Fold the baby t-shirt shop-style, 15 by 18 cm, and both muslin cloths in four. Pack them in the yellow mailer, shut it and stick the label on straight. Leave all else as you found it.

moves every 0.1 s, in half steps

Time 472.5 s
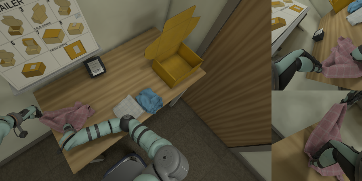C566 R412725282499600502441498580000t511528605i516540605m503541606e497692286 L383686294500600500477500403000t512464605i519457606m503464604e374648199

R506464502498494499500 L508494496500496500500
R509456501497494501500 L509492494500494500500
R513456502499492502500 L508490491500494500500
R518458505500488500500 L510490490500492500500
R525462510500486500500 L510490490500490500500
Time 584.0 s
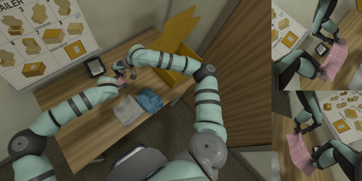C566 R488666348501600500404501529002t515526605i522539605m503541605e582629326 L473666329500600500550500414004t514475605i517459605m504458605e430616257

B511437469
B511434467
B511433466
B511433467
B511434467
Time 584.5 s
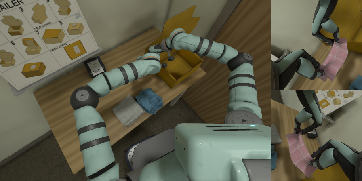C566 R535666375500600500409500541002t514526605i522539605m503541605e625629341 L518666358500600500539500408004t514475605i517459605m504458605e466616292

B511436468
L496496495 B510440470
B509444472
B509450475
B508457478
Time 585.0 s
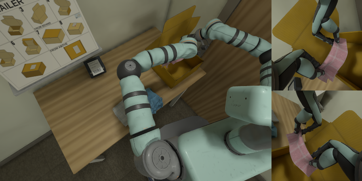C566 R576666392500600500413500550002t514526605i522539605m503541605e664629349 L557666377499600500529500404004t514475605i517459605m504458605e500616319

B506465482
B505473487
B504481491
B502490495
hold
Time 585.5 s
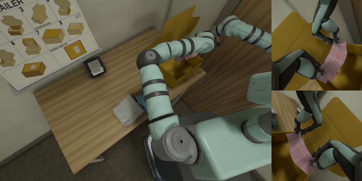C566 R598666400500600500416500555002t514526605i522539605m503541605e681629352 L578666386499600500524500403004t514475605i517459605m504458605e516616329

hold
hold
hold
hold
hold
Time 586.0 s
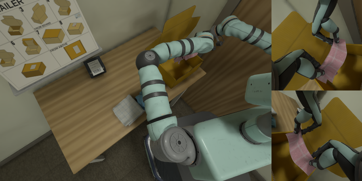C566 R598666399500600500416500555002t514526605i522539605m503541605e681629352 L578666385500600500524500403004t515475605i517459605m504458605e516616329

hold
hold
hold
R492504502502500501500 L492504502502500501500
R486512510503500502500 L487512508503500502500
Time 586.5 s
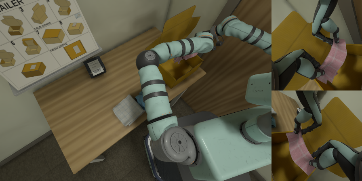C566 R597666400500600500416500555002t514526605i522539605m503541605e681629352 L577666386499600500524501403004t515475605i517459605m504458605e516616329

R481522516505500503500 L480522515505500503500
R475528522508500503500 L472528519507500505500
R472532522509500504500 L471532521508500503500
R475532519508498506500 L474532521508500503500
R477532518508498506500 L476534517508500506500
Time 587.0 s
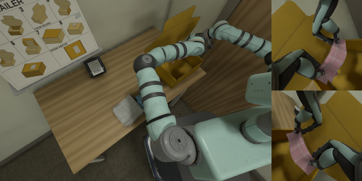C566 R591674405496600505416494554002t514526605i522539605m503541605e675636354 L571674391496600505524506403004t515475605i517459605m504458605e514622328

R480534518508500506500 L479536517508498506500
R483536517509500504500 L481536516508498503500
R483536517509500504500 L484536516508500503500
R484538516508500506500 L484536516508500506500
R487538515507500505500m501494497 L484538516508500506500
